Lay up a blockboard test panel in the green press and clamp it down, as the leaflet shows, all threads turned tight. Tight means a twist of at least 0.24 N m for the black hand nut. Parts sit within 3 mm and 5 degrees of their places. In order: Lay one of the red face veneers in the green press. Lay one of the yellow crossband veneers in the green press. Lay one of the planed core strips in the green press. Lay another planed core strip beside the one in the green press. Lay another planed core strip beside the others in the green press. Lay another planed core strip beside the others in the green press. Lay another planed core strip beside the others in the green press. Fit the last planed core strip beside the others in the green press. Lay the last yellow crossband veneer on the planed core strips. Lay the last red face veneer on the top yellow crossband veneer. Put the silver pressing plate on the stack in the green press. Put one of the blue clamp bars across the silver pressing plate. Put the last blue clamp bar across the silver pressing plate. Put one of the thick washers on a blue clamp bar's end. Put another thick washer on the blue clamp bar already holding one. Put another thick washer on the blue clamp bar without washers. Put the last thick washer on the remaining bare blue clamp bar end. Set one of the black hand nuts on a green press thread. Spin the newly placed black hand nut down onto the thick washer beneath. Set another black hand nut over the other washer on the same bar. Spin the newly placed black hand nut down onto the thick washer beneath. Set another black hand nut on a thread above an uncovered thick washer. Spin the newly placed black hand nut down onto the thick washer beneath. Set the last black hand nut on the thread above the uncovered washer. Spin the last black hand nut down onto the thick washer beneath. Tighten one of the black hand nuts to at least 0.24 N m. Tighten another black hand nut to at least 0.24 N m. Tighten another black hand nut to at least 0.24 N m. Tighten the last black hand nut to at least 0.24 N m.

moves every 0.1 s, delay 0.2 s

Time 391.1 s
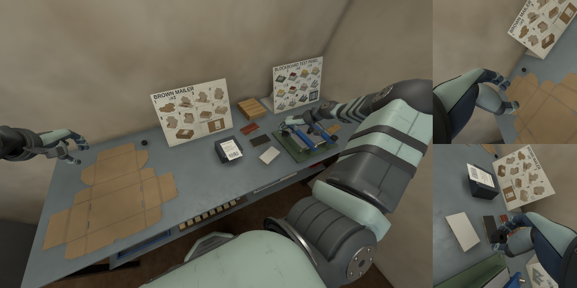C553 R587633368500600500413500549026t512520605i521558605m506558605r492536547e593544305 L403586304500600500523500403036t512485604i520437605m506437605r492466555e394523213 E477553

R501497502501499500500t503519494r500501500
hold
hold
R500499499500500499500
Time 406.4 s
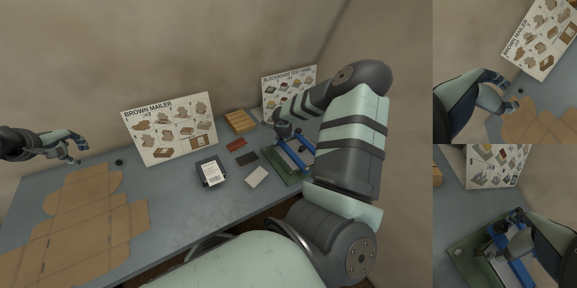C553 R583646363499600500578500562071t512501604i522587604m507583605r492533555e572538313 L403586303500600500523500403036t512485604i520437605m506437605r492466555e394523212 E477553

R479499502i500497500
R480500512i501501500
R483499518
R488496515i501504500
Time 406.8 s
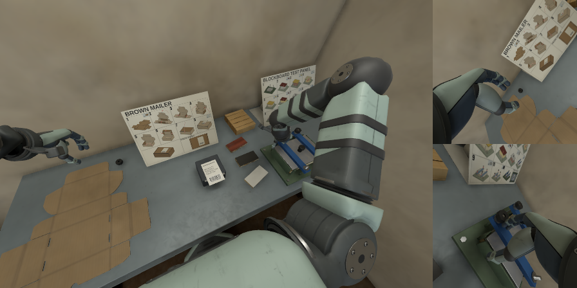C553 R578646360499600500579500562063t512501604i519574605m505578605r492533555e570538315 L403586304500600500523500403036t512485604i520437605m506437605r492466555e394523214 E477553

R493494511i500502500
R498496505m501503500
Rm500501500
hold
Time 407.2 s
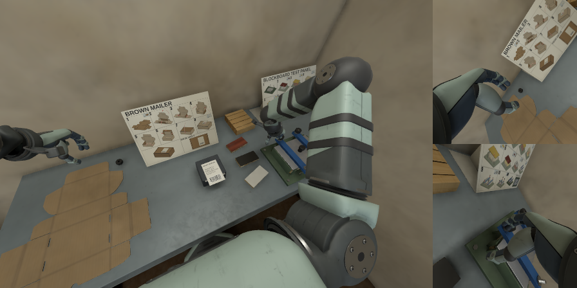C553 R572645366500600500579500562064t512501604i520578605m505577605r492533555e564538317 L403586304500600500523500403036t512485604i520437605m506437605r492466555e395523213 E477553

hold
hold
hold
R500492500e504498498
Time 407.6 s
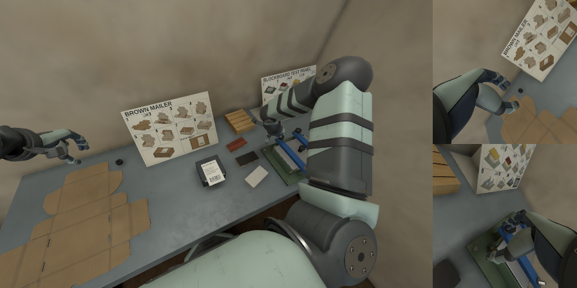C553 R572644367499600500579501562064t512501604i520578605m505578605r492533555e564538317 L403586303500600500523500403036t512485604i520437605m506437605r492466555e394523213 E477553

R500483499t500503500i500498500m500498500e505491494
R501478498t500506500i500495500m500495500
R501476498t500506500i500495500m500495500
R500481498t500506500i500495500m500495500
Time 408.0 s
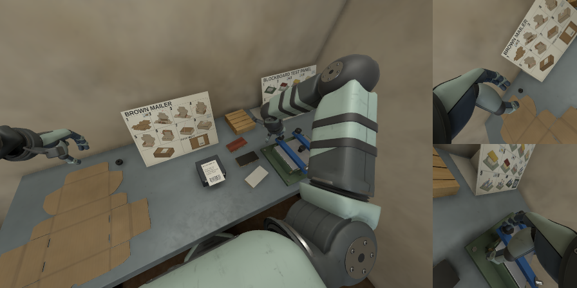C553 R572641367499600500579501562064t512501604i520577605m505578605r492533555e566536315 L403586303500600500523500403036t512485604i520437605m506437605r492466555e394523213 E477553

R500488499t500505500i500495500m500495500
R500494500t500501500i500499500m500498500
R500496500t500505500i500497500m500498500
Rt500501500i500498500
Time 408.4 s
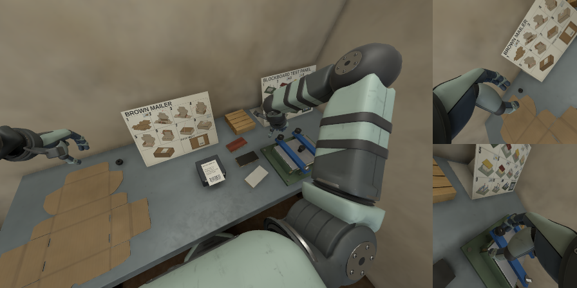C553 R572633367499600500579500562050t512509604i520571605m505571605r492533555e567531312 L403586304500600500523500403036t512485604i520437605m506437605r492466555e394523213 E477553

Rt500503500m500498500
Rt500499500
hold
Rt500499500
